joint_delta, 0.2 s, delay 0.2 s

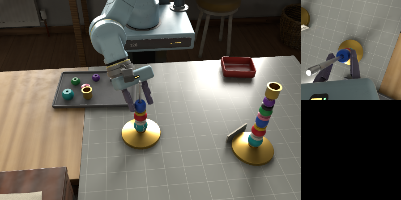R joints -5 46 -29 89 64 51 70, 720 -74 115, 55 29 -79, 46 -89 0, 42. Torso joints 449. Camera 1293 -91 656, -74 8 -67, 10 100 0

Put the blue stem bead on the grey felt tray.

R500501500499500500500458
